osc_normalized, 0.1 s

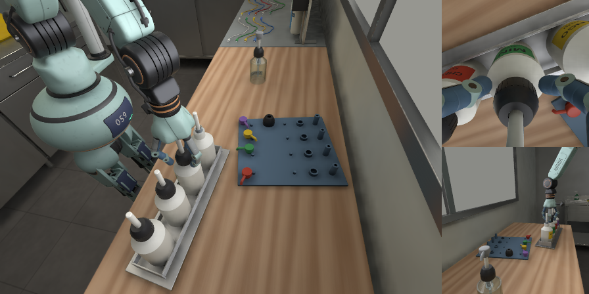R 428 -192 149, 0 0 -100, 84 55 0, 53, tips 0 -35 147, 30 17 147, -30 17 147. Base. Camera 642 -504 556, -23 64 -73, 97 23 -10

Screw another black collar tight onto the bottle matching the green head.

[0.000, 0.000, 0.000, -0.003, -0.004, 0.183, 0.40, 0.000, 0.000, 0.000, 0.000, 0.000, 0.000, 0.000, 0.000, 0.000, 0.000, 0.000, 0.000]
